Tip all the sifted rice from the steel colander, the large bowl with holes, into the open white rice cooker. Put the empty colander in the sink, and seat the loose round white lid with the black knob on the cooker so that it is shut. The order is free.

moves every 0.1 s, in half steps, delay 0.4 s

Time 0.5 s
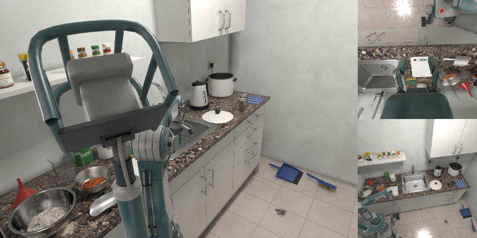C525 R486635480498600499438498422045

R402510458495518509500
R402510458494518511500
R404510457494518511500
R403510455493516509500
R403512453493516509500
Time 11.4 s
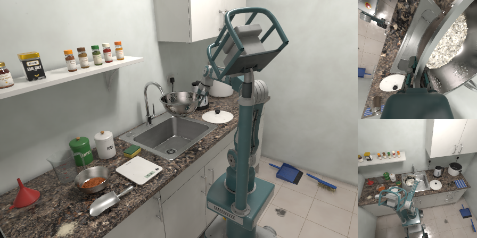C525 R521622574462593503408462509005

B500428499
B500427500
B500426500
B500426499
B500425499
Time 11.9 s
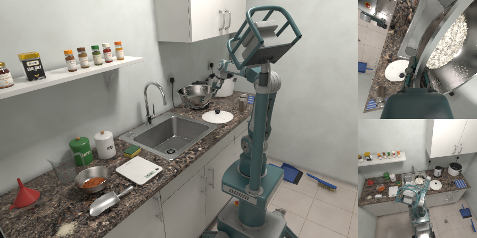C525 R546622604462593504408462509005

B500426499
B500427499
B500427500
B500428500
B500429499
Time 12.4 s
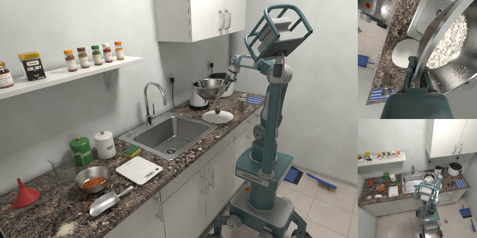C525 R572622635462593504408462509005

B500431499
B500433499
B500435499
B500437500
B500439500
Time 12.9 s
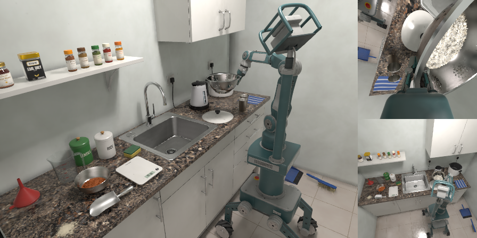C525 R601622669462593504408462509005

B500442499
B500445499
B500448500
B500451500
B500454500
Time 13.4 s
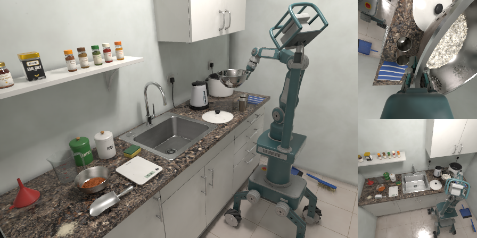C525 R623622696462593504408462510005

B500458499
B500462499
B500466500
B500469500
B500473500
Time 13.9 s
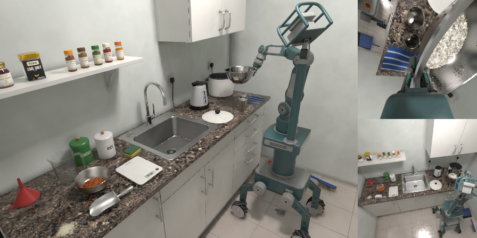C525 R640622716462593504408462510005

B500477500
B500482500
B500486500
B500490500
B500495500
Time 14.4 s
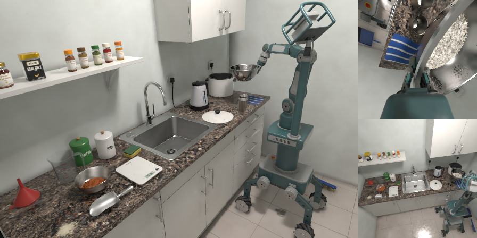C525 R653622731462593504408462510005

hold
hold
hold
hold
hold
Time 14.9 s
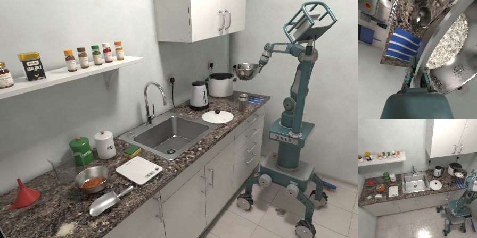C525 R656622736462593504408462510005

R504492512502500502500
R505490528504498499500
R506488550507498495500
R510484569513498492500
R511482589514498489500
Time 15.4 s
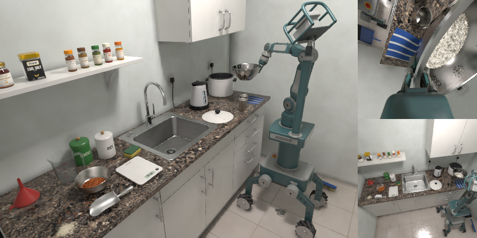C525 R656622735462593504408462510005

R511480602516498487500
R512480606518498485500
R511478604518496485500
R511478604518496485500
R512478606518496485500
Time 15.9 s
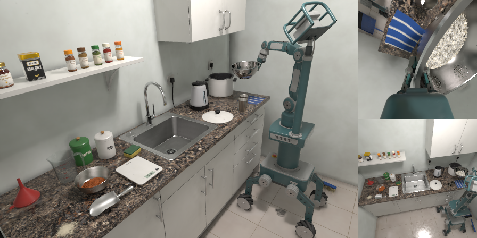C525 R658620751471595511405470505005

R512478606518496485500
R511478604518496485500
R511478604518496485500
R511476604520496485500
R506476598520496485500
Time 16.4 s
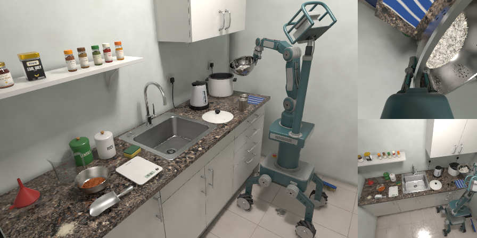C525 R661615783490596526401490498005

R499476589520498485500
R484476572521498482500
R466476552523498480500
R448472529525498478500
R435472511526498475500
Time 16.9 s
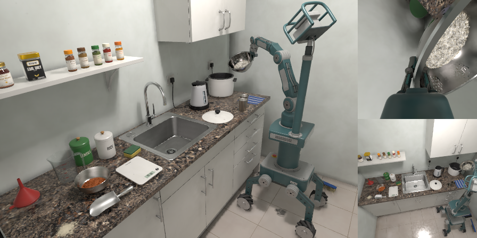C525 R663611809504592539400506495005

R429470500527498477500
R428472496527500477500
R432472491527500477500
R437472486525498480500
R444472483523498482500
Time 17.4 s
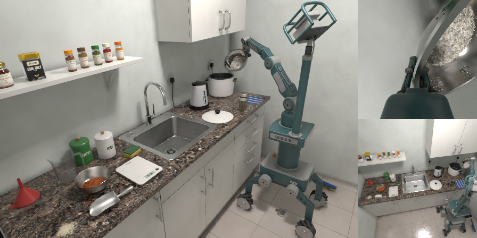C525 R651606822525578558405532498005

R450476480521500482500
R458480479517500483500
R464480478516500485500
R468484479516498487500
R472486480516498487500
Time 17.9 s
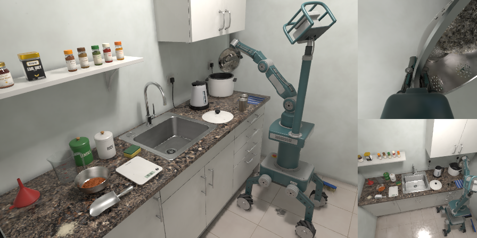C525 R635600820539557572414550506005

R476486480514500488500
R474486478514500488500
R474488480514500488500
R476488480514500489500
R476490480514500489500
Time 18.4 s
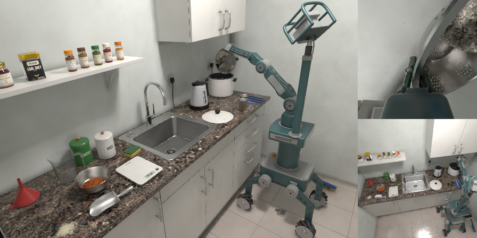C525 R625597815547539580423562514005

R476490478514500488500
R478494477514500488500
R480494479512500490500
R480494479512500490500
R478496477514498488500
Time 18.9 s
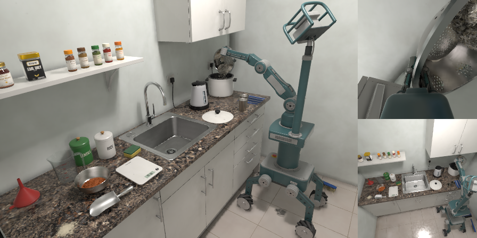C525 R616595809551521583433570524005

R476496476516498487500
R473498474516500487500
R469502473517500483500
R469504471519500481500
R471504472517500483500
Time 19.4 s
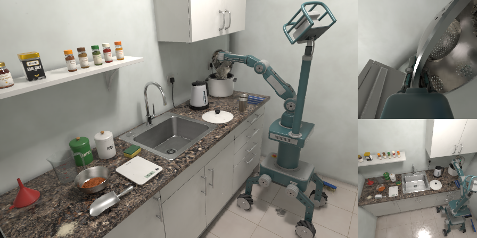C525 R610595804552506585441575531005

R476504476514500486500
R485504482511500490500
R492500489507500495500
R497498496504502497500
hold
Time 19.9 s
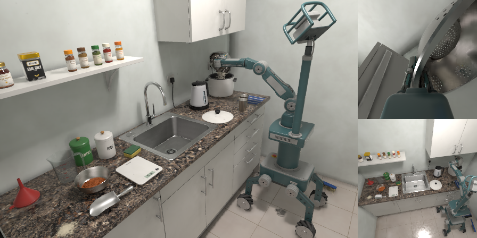C525 R602596797551484584454577543004

hold
hold
hold
hold
R506496499
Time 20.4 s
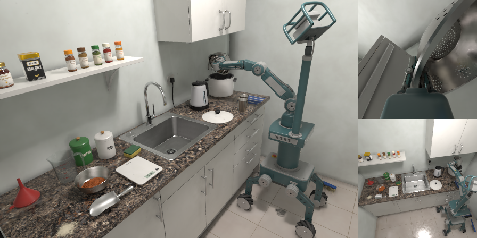C525 R598597794551477583458578547004

hold
R506494501
hold
hold
hold
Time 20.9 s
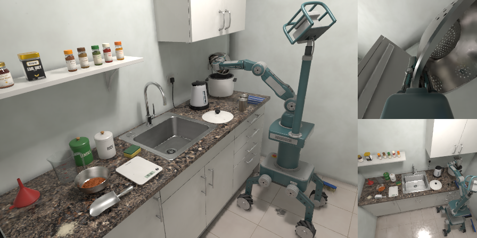C525 R599597794551477583458578547004

R515494493500498502500
R528490487499498504500
R549480480496498511500
R566478473492498515500
R585470464489498518500
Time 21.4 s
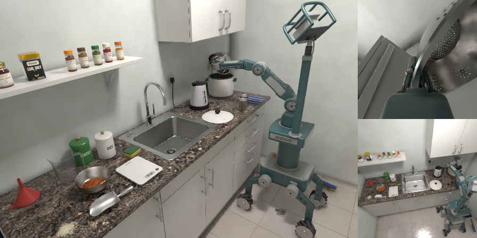C525 R599597794551477583458578547004

R590470459487496520500
R587474451486498523500
R575484441484498525500
R559496427482500525500
R543504416480500526500
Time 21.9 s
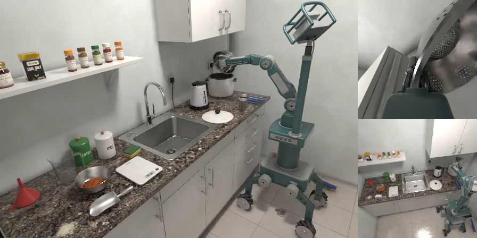C525 R616591786550489586448576540004

R527514406478500528500
R520518399476502528500
R517522396474502529500
R515522396474500529500
R515522396474500529500
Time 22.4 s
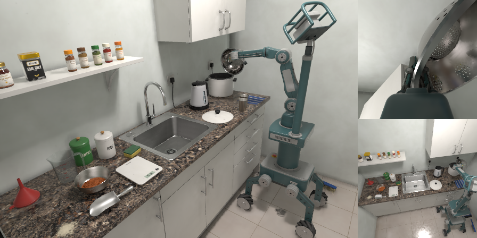C525 R631590770548513587432568527004

R515522398474502527500
R508524401476502526500
R494526406478502526500
R474530415478500524500
R455536426479500522500
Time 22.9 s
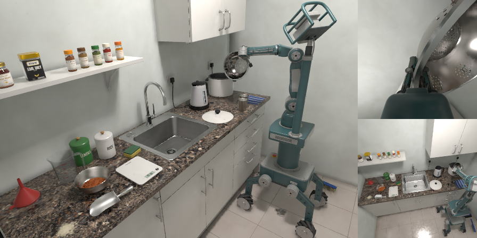C525 R636598738539548579415551511004

R438540433481500519500
R425544438483500519500
R419544440483500519500
R419544440483500517500
R419544442485500517500
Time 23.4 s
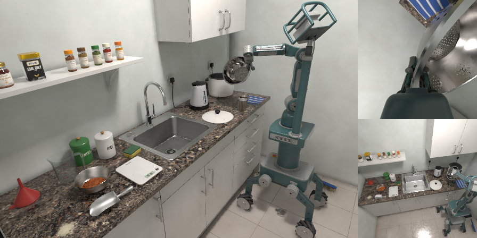C525 R630607715526570566406533502004

R419546442485500519500
R419544440483498519500
R419544440483498519500
R419544440483498519500
R421544440483500519500
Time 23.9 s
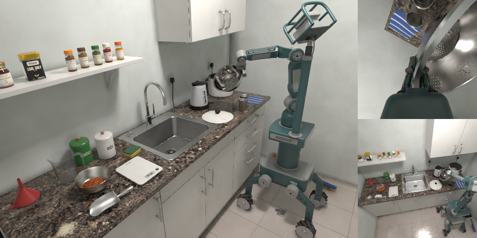C525 R610619700516582555402520499004

R419546440483500519500
R419546440485498519500
R419544440485498519500
R419544440483500521500
R421544440483500521500
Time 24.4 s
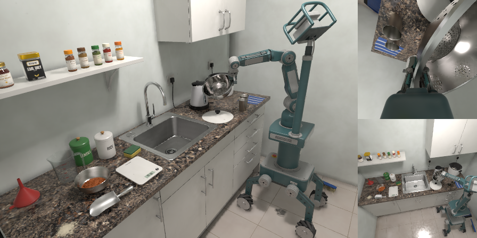C525 R586633682500592540400501496004

R421544438483498519500
R419544439483498519500
R419544440483498519500
R419544440483498519500
R419544440485500519500
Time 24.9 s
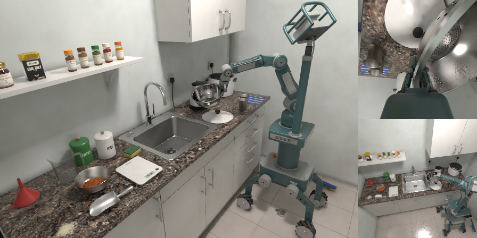C525 R566645667485595527401486497004

R418544447487500518500
R417546453487498516500
R413548466490498512500
R412548480495500509500
R413552490497500507500
